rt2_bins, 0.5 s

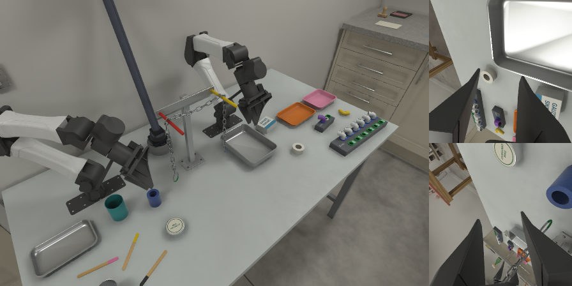R 261 -173 138, 61 51 -61, -66 -8 -74, 50. L 253 278 149, 53 11 -84, -83 25 -49, 50. Camera 757 -301 743, -58 45 -68, 63 77 -2

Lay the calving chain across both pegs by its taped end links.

1 128 128 128 128 128 128 84 128 128 128 128 128 128 84
